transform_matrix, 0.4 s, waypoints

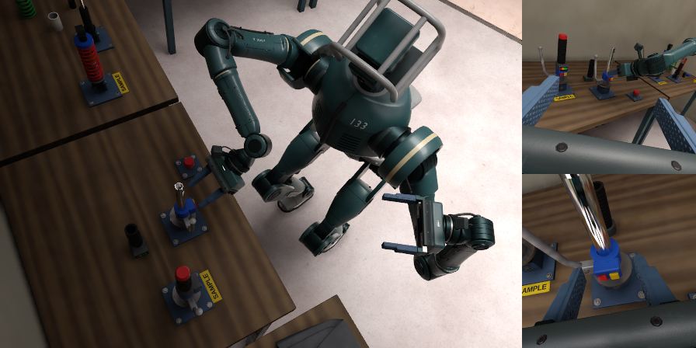R 550 -77 144, 81 -14 -57, -18 -98 0, 57. L 289 302 303, 67 -74 -7, -74 -67 0, 110. Base. Camera 830 344 1227, -37 -30 -88, -76 64 10
right matrix: 0.561 -0.179 0.808 0.550 -0.106 -0.984 -0.145 -0.077 0.821 -0.004 -0.571 0.144; gripper: 0.057
left matrix: 0.050 -0.740 0.671 0.289 -0.048 -0.673 -0.738 0.302 0.998 0.005 -0.069 0.303; gripper: 0.110
base: 0.000 0.000 0.000

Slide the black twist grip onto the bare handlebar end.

right matrix: 0.556 0.067 0.828 0.546 0.035 -0.998 0.058 -0.130 0.830 -0.003 -0.557 0.160; gripper: 0.055
left matrix: 0.050 -0.740 0.671 0.289 -0.049 -0.673 -0.738 0.301 0.998 0.004 -0.070 0.303
base: 0.000 -0.001 -0.001
